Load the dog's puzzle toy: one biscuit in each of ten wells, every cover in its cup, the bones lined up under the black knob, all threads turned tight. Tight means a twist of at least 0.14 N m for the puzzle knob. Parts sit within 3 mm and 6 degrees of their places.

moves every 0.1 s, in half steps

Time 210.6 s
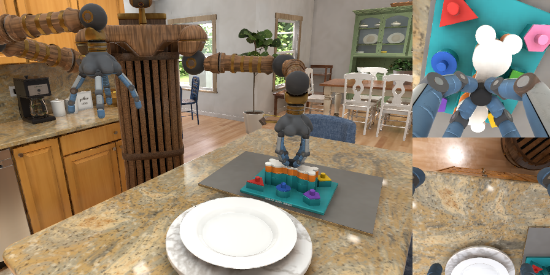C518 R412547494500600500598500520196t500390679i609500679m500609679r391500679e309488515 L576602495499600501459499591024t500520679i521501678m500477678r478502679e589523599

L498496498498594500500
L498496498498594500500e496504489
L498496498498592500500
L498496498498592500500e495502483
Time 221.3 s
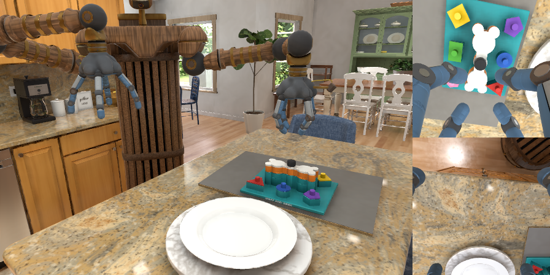C518 R412547494500600500598500520196t500390679i609500679m500609679r391500679e310489516 L576570495500600500536500407060t500540678i540500679m500460679r460500679e588505600

hold
hold
hold
hold
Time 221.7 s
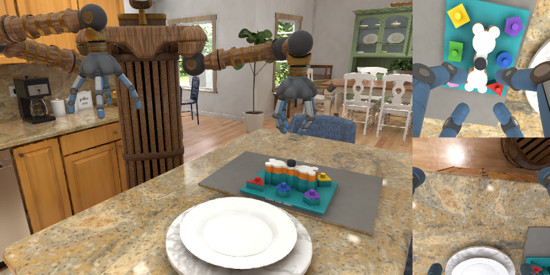C518 R412547493500600500598500520196t500390679i609500679m500609679r391500679e310489516 L576570495500600500536500407060t500540678i540500679m500460679r460500679e588505600

hold
hold
hold
hold
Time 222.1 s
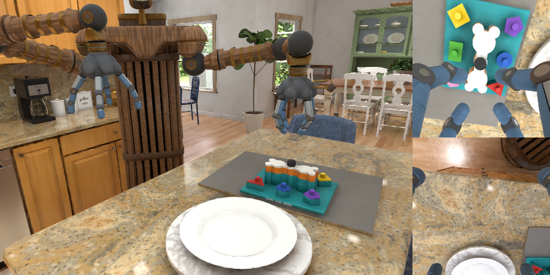C518 R412547493500600500598500520196t500390679i609500679m500609679r391500679e309489516 L576570495500600500536500407060t500540678i540500679m500460679r460500679e588505600

done
